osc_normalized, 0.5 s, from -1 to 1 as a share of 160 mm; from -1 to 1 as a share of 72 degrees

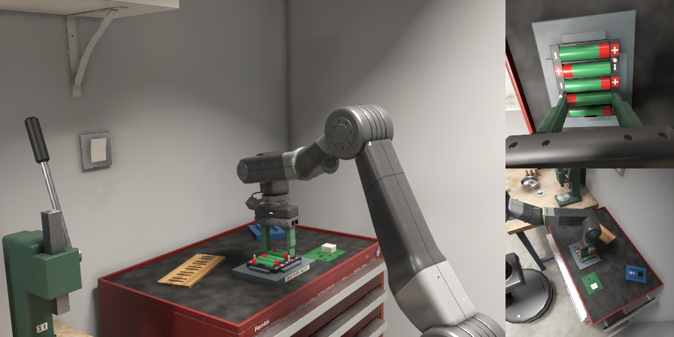R 593 -212 46, -6 0 -100, 100 0 -6, 64. Base. Camera -187 872 492, 61 -77 -17, -79 -62 -3

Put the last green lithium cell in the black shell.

[-0.006, 0.003, -0.022, 0.005, -0.041, 0.000, -0.44, 0.000, 0.000, 0.000]
